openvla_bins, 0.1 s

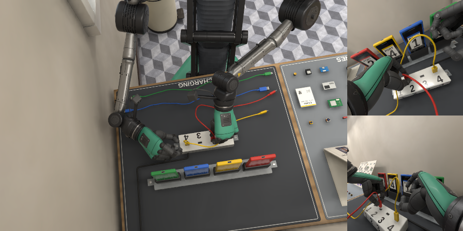R 25 100 924, 90 21 38, 21 54 -81, 16, tips 17 25 106, 17 69 108, 7 44 74, -10 40 66, -22 39 59. L 136 77 977, -12 42 90, -22 -90 38, 0, tips 15 -36 124, 17 -55 126, 7 -45 62, -10 -43 56, -22 -42 51. Base. Camera 1021, -10 -35 -93

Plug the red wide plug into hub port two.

128 128 128 128 128 128 42 128 128 128 128 128 128 128 128 128 128 128 128 128 128 128 128 128 129 128 127 126 0 128 128 128 128 128 128 128 128 128 128 128 128 128 128 128 128 128 128
